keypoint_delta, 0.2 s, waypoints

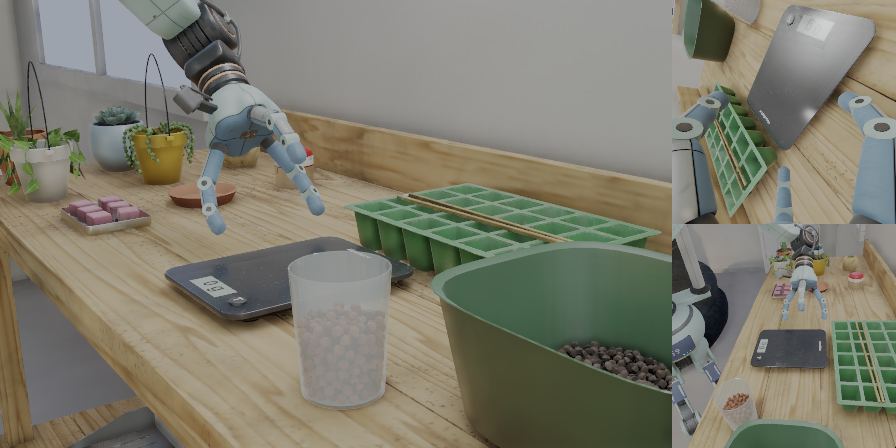R -73 213 911, 40 68 -62, -35 74 58, 133, tips 0 -75 146, 64 37 146, -64 37 147. Camera 289, -1 26 96, 100 3 0

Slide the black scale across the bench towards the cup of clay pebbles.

R499502501502493496498502498t500500500i500500500m500500500
